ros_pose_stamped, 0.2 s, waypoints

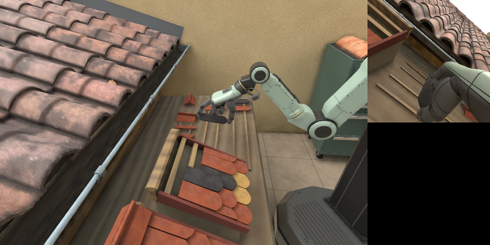R 616 -235 964, 14 -7 -99, 93 -33 16, 72, tips 19 7 148, 27 50 76, 5 146 146, -13 45 71. Base. Camera 862 491 1468, -10 -83 -55, -98 18 -10
pose: {position: {x: 0.6163, y: -0.2346, z: 0.9643}, orientation: {x: 0.814, y: 0.575, z: 0.037, w: 0.070}}
gripper: {position: 0.0718}
thumb: {thumb_x: 0.0192, thumb_y: 0.0073, thumb_z: 0.1484}
index: {index_x: 0.0274, index_y: 0.0500, index_z: 0.0765}
middle: {middle_x: 0.0051, middle_y: 0.1463, middle_z: 0.1465}
ring: {ring_x: -0.0132, ring_y: 0.0452, ring_z: 0.0706}
base: {forward: 0.0000, left: 0.0000, turn_left: 0.000}

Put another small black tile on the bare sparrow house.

pose: {position: {x: 0.6278, y: -0.1873, z: 0.9814}, orientation: {x: 0.813, y: 0.574, z: 0.048, w: 0.089}}
gripper: {position: 0.0570}
thumb: {thumb_x: 0.0190, thumb_y: 0.0141, thumb_z: 0.1485}
index: {index_x: 0.0275, index_y: 0.0501, index_z: 0.0768}
middle: {middle_x: 0.0049, middle_y: 0.1398, middle_z: 0.1491}
ring: {ring_x: -0.0131, ring_y: 0.0447, ring_z: 0.0710}
